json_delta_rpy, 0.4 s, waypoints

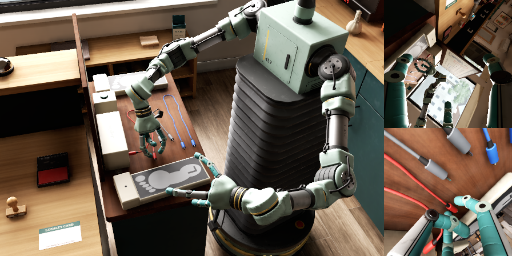R 580 -65 13, -2 42 -91, -2 91 42, 33, tips 0 28 102, 20 12 147, -20 12 147. L 630 285 231, 44 -85 -28, 86 30 42, 142, tips 0 82 147, 71 -41 147, -71 -41 147. Base. Camera 1004 905 1122, -38 -62 -68, -87 50 3

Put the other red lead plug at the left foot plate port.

{"right": {"position": {"x": -0.1, "y": 0.4, "z": -1.5}, "rotation": {"roll": 0.0, "pitch": 0.0, "yaw": -0.1}, "thumb": {"thumb_x": 0.0, "thumb_y": 0.1, "thumb_z": -0.7}, "index": {"index_x": 0.1, "index_y": -0.3, "index_z": -0.1}, "middle": {"middle_x": 0.4, "middle_y": 0.8, "middle_z": -0.6}}, "left": {"position": {"x": 0.1, "y": 0.2, "z": -0.1}}}
